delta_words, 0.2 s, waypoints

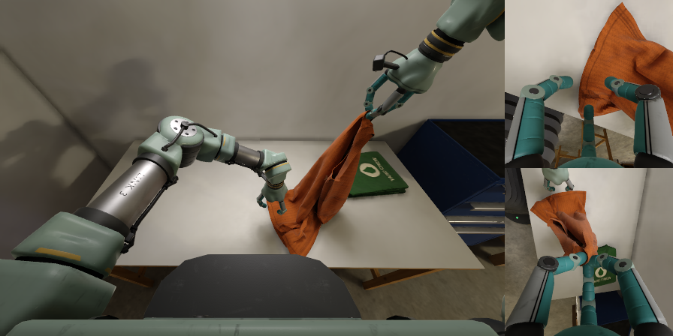R 321 246 421, -21 96 20, 48 -7 87, 1, tips 0 -12 145, 3 4 142, -7 3 143. L 85 624 357, 6 100 2, 45 -4 89, 55, tips 0 35 147, 31 -18 147, -31 -18 146. Base. Head 0 48. Camera 1546, 0 75 67, 100 0 0

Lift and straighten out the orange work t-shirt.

R up 1 open 10t500519489i483488485m521488483 L left 1 down 32 away 17 tipnear 1 cw 3 tipleft 3 close 1t500501500i500500500m500500500 B500500500 E500500
